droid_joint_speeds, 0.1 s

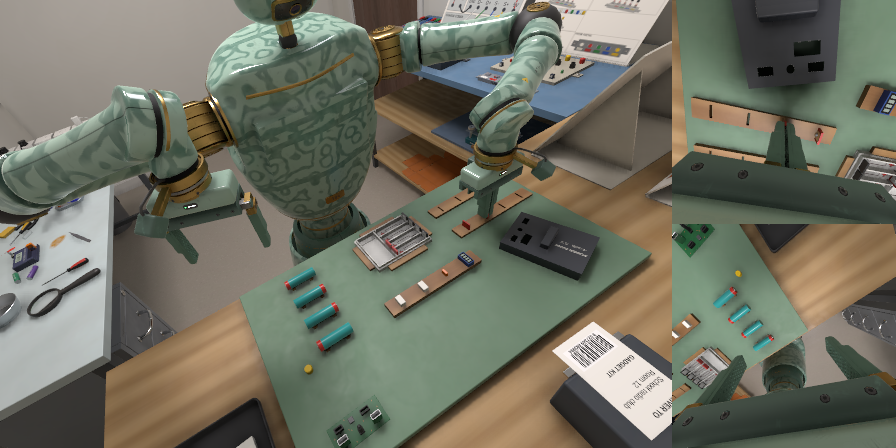R joints 132 65 -94 123 -113 127 -143, 411 -284 199, -1 0 -100, -38 -93 0, 110. L joints 110 45 -100 111 121 -99 96, 494 191 41, 1 0 -100, -1 -100 0, 2. Torso joints 211. Base. Camera 822 -239 533, -69 23 -68, 48 86 -20

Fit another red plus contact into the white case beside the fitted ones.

[0.00, 0.01, 0.00, 0.01, 0.00, 0.00, 0.00, 0.00, 0.29, 0.01, 0.02, 0.05, 0.34, -0.18, 0.08, 1.00, 0.000, 0.000, 0.000, 0.00]
